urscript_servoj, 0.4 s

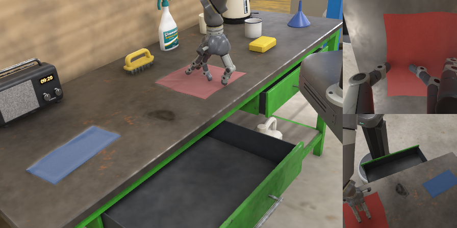R joints -40 61 -21 77 12 54 -47, 640 296 908, 0 0 -100, 73 68 0, 47, tips 0 -36 176, 30 119 162, 0 34 178, -30 119 162. Torso joints 891. Camera -598 470 1491, 86 1 -50, -5 -99 -10
servoj([-0.7056, 1.0692, -0.3748, 1.3499, 0.2096, 0.9464, -0.8142])
rq_move(177)
set_thumb([0.000, -0.036, 0.176])
set_index([0.030, 0.119, 0.162])
set_middle([0.000, 0.034, 0.178])
set_ring([-0.030, 0.119, 0.162])
set_torso([0.891])

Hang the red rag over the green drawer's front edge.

servoj([-0.7022, 1.0788, -0.3707, 1.3430, 0.2110, 0.9412, -0.8119])
rq_move(176)
set_thumb([0.000, -0.036, 0.175])
set_index([0.030, 0.124, 0.157])
set_ring([-0.030, 0.124, 0.157])
